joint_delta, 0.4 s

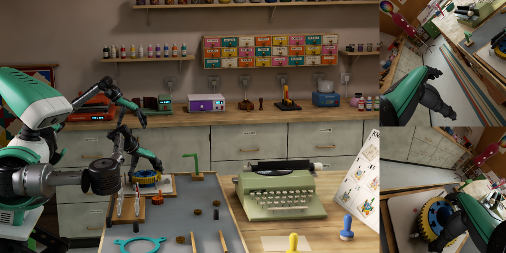R joints 104 13 -81 103 61 -75 55, 476 145 66, 3 2 -100, 80 60 4, 96, tips 15 -20 118, 21 113 121, 4 112 123, -12 108 121, -28 103 103. L joints 113 99 -63 115 94 -88 17, 418 431 200, 0 -1 -100, -100 0 0, 96, tips 15 12 123, 21 -106 124, 4 -106 125, -13 -107 122, -28 -104 102. Torso joints 167. Base. Camera 527 -1713 701, 7 97 -23, 100 -8 -2

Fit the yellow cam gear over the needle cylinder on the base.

R491503493505489506504500t497507502i499490503m500495501r501496501l500500500 B500500500
